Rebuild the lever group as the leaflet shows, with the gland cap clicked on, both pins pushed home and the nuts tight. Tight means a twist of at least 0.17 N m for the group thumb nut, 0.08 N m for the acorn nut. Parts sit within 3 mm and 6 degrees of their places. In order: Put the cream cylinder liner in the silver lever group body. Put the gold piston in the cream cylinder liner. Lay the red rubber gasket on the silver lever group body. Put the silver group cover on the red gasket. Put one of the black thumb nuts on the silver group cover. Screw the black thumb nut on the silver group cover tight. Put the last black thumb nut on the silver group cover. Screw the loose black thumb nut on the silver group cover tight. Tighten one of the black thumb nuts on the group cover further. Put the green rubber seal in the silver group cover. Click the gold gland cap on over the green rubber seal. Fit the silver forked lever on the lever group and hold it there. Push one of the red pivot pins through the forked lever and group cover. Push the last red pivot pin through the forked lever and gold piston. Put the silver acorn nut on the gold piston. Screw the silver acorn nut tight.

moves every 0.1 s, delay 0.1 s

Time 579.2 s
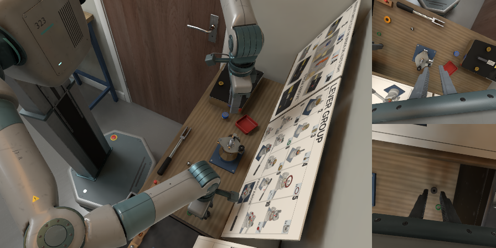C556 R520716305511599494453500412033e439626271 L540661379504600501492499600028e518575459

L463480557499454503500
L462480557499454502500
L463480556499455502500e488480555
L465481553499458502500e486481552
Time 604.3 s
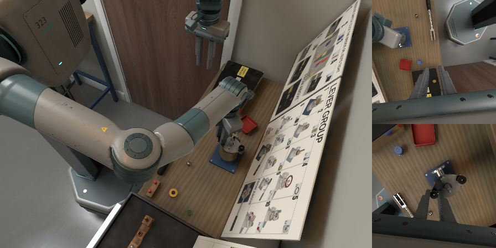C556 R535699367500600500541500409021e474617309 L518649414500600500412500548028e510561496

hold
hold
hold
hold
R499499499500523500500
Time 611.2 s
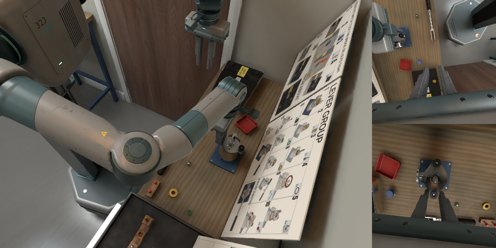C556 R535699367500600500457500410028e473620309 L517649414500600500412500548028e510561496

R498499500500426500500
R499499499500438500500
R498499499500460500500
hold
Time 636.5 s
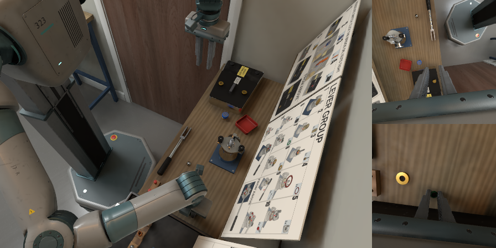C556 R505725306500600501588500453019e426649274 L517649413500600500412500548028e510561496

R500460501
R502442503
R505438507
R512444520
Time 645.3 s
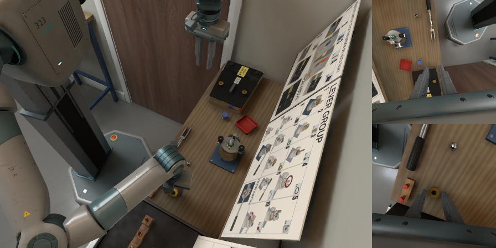C556 R490722323499600500597501477043e422650272 L517649413500600500412500548028e510561496

hold
hold
hold
R499499500500500499460
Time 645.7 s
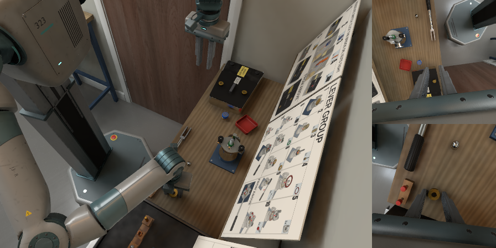C556 R490724323500600500597500477043e421652273 L517649413500600500412500548028e510561496

R499499500500500499460
R499499500500500500466
hold
hold
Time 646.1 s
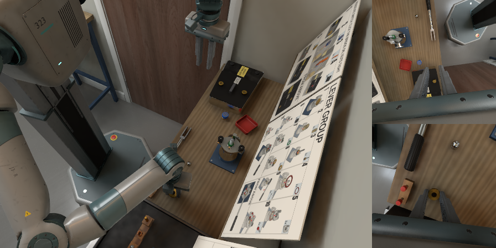C556 R490724323500600500597500477032e421652273 L517649413500600500412500548028e510561496

hold
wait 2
R500499502
hold
hold
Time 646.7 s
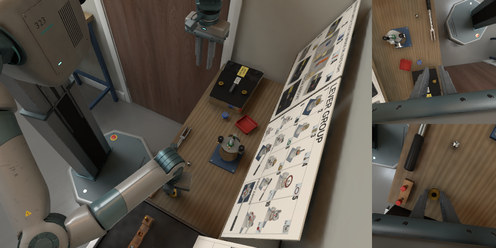C556 R490724323500600500597500477032e421652273 L517649413500600500412500548028e510561496

hold
hold
R506482508500502500500
R515466517500504500500
R527456529500505499500
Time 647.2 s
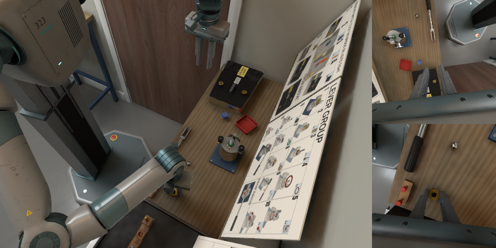C556 R491722324500600500597500476032e422652273 L517649413500600500412500548028e510561496

R534457537500506500500
R540460543500506500500e554491533
R542462546500507500500e556489538
R543463546500507500500
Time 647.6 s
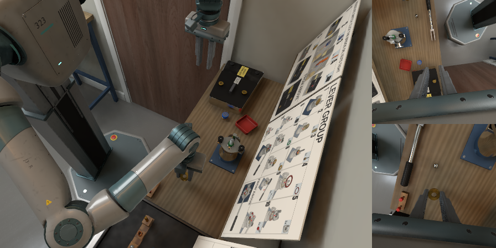C556 R502709336500600500595500470032e435650280 L517649413500600500412500547028e510561496

R543463546500507500500
R543463546500507500500
R543462547500507499500
R543462546500507499500
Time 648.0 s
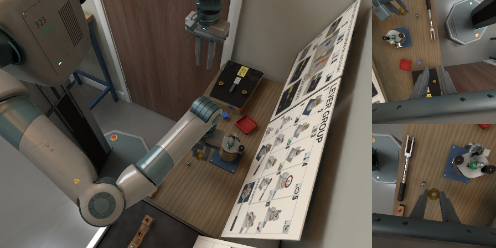C556 R516697351499600500593501462032e452645293 L517649413500600500412500548028e511561496

R544463544500507499500
R549468532500507499500
R553476519500506499500
R548495503500504499500
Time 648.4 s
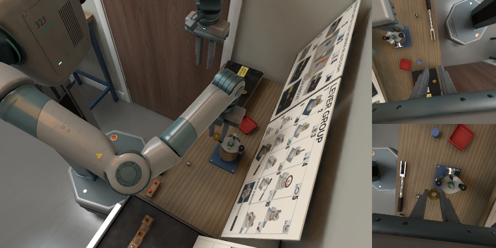C556 R532686364499600500589501455032e466638309 L517649414500600500412500548028e510561496

R538512493
R522517490
hold
hold
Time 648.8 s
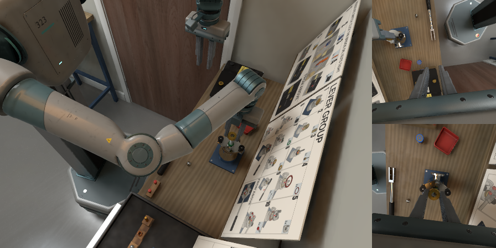C556 R544688363499600501588501453032e472633318 L518649414500600500412500548028e510561496

hold
hold
hold
hold
hold
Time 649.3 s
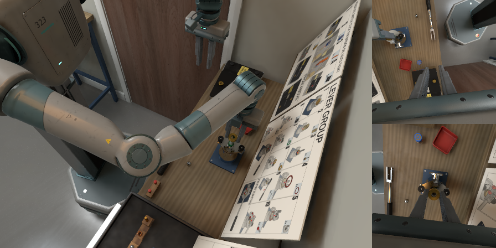C556 R544689363500600500588500453032e472633318 L517649414500600500412500547028e510561496

R499499499
hold
R498499499
R498499499
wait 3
R499502499
R498504499
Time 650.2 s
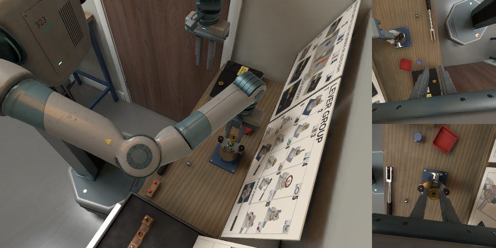C556 R544689362500600500588500453032e472633317 L517649414500600500412500548028e510561496

R498507499
R498507500
R499505500
R499502500
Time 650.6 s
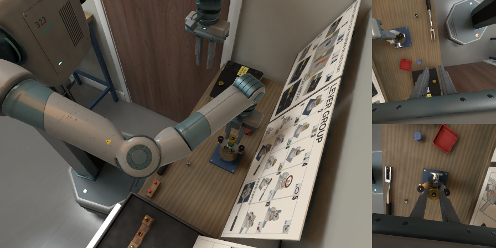C556 R544691362500600500588500453032e472634317 L517649414500600500412500548028e510561496

hold
hold
R499505499
R499512499
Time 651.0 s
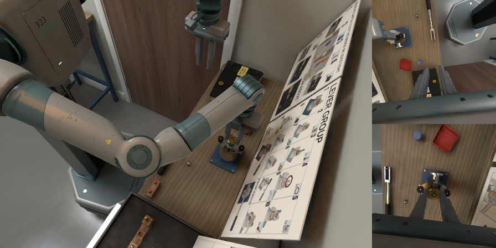C556 R544692362500600500588500453032e472634318 L517649414500600500412500548028e510561496

R498521500
R498525500
R498521500
R499514500
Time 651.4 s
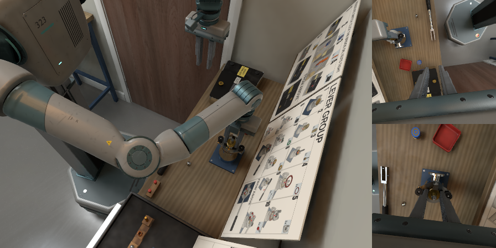C556 R544699362500600500588500453032e471637318 L517649414500600500412500548028e510561496

R499508500
hold
hold
hold
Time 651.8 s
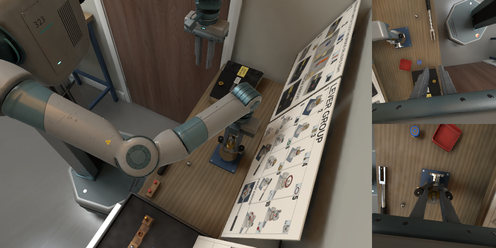C556 R544700362500600500588500453032e471638319 L517649414500600500412500548028e511561496

R499502500
R499498500
R499497500
hold
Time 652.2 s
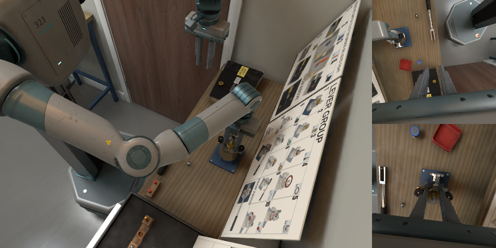C556 R544700362500600500588500453032e471638319 L518649413500600500412500548028e511561496

hold
R499496500
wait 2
R499498500500500500514
R499499500500500500505
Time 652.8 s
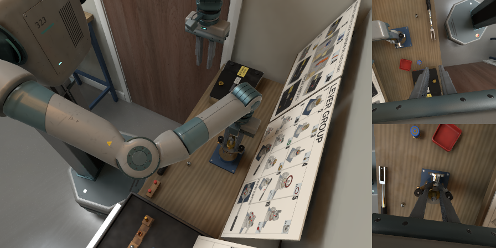C556 R544700362500600500588500453032e471638318 L518649413500600500412500547028e510561496

hold
hold
hold
hold
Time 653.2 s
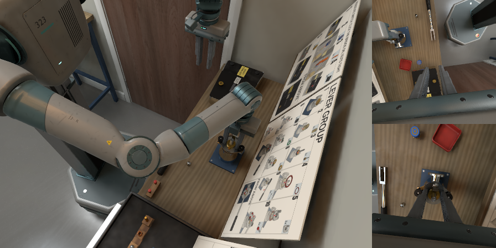C556 R544700362500600500588500453037e471638319 L517649414500600500412500547028e510561496

hold
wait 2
R498479499 L492516489
R497460498 L485534478
R492444489 L479550468e516525458
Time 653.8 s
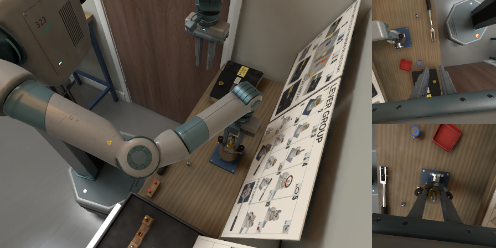C556 R544697362500600500588500453037e471637319 L517651412500600500412500548028e511561495

R484444478 L476556463e516528451
R476448466 L475558461
R471453459e486479456 L475558461
R468456455e482468448 L475558461
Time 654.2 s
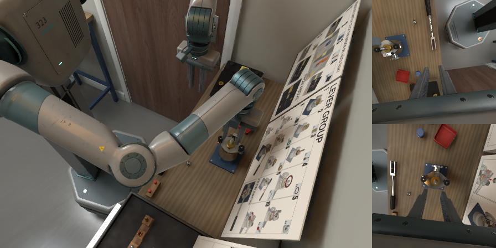C556 R540680355501600500588500453037e470631311 L510669401500600500412500548028e516569481

R467458454e479456443 L475558462
R466458453e477450444 L475558462
R465458453e474449447 L475558463
R465458454e471448451 L476558463
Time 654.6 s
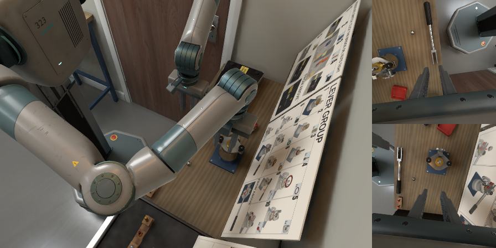C556 R530666340501600500588499453037e464619293 L502689388500600500412500547028e519581464

R466459455e469453456 L477558464
R468461457e470459463 L479557468
R471465462e471464469 L483552475
R480476474e480473480 L489537485
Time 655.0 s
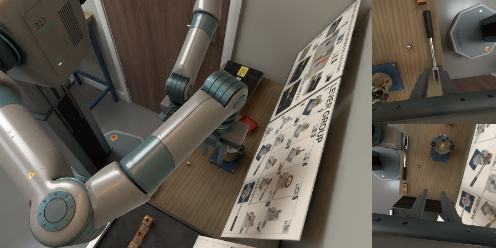C556 R519654325501600500588499453037e453604277 L495708377500600501412499547028e518596448

R489486488 L494519493
hold
hold
hold
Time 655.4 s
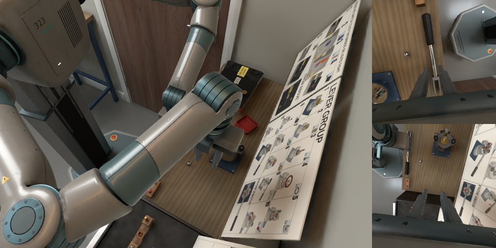C556 R516649320500600501588500453037e448597271 L493715373500600500412500548028e516604443

hold
hold
hold
R499498502
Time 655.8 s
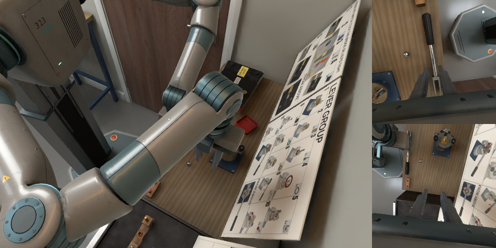C556 R516649320500600500588500453037e448597271 L493715373500600500412500548028e516604443

L500499501
hold
hold
hold
L499512501
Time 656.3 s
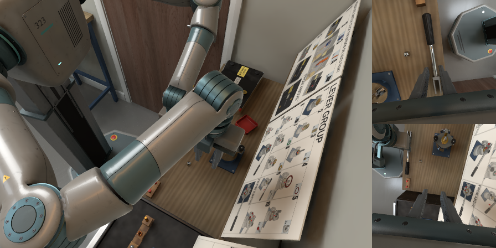C556 R516649320500600500588500453037e448597271 L494715373500600500412500548028e516604443

L499524502
L499530503
L499525502
L499515501
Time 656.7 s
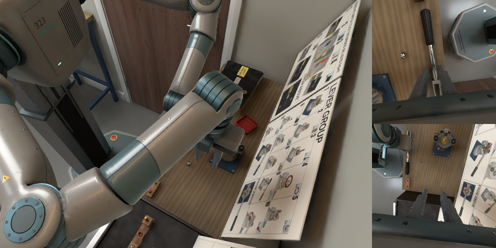C556 R516649320500600500588500453037e448597271 L494722374500600500412500547028e516608442

hold
hold
hold
hold
L500499502500500500472
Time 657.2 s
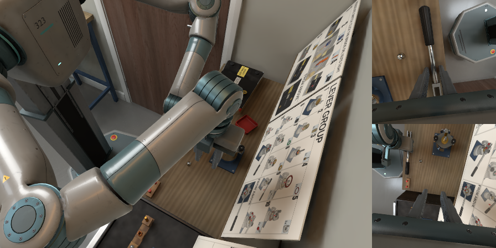C556 R516649320500600500588500453037e448597271 L493725374500600500412500547028e515611442

hold
hold
hold
hold
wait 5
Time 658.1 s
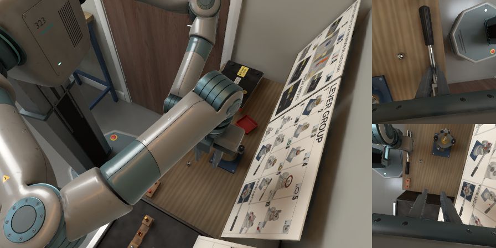C556 R516649320500600500588500453037e448597271 L493725374500600500412500548012e515611442

L504482499
L509464495
L518449488500500500500e504465500
L524445483500499500500e502464495
L531448480501499500500
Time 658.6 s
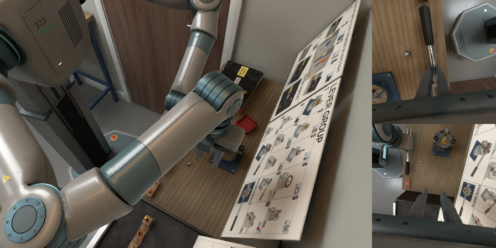C556 R516649320500600500588500453037e448597271 L496716372500600500412500548012e516605442

L537451476
L542458474501500499500
L546463472
R499499502 L548468472e494492480
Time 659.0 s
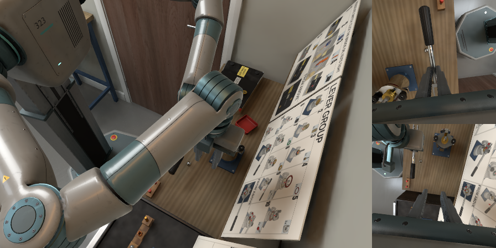C556 R516649320500600500588500453037e448597271 L508701365500600502412499547012e516596440

L550470472e493495478
Re503501502 L550471471500500499500e491498473
L549474472e489503470
L541488476e488512468
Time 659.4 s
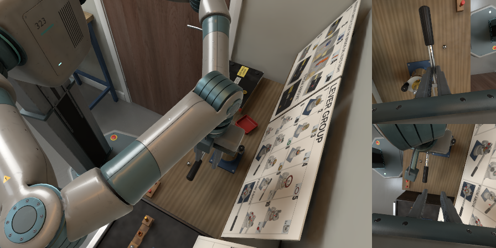C556 R516649320500600500588500453037e448597271 L524691355501600503412499547012e514593433

L531502483e489517474
L518509491
L509506497
hold
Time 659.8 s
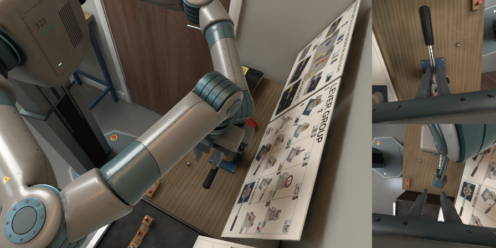C556 R516649320500600500588500453037e448597271 L536690348501600504412499547012e510597425

hold
hold
hold
L499501500
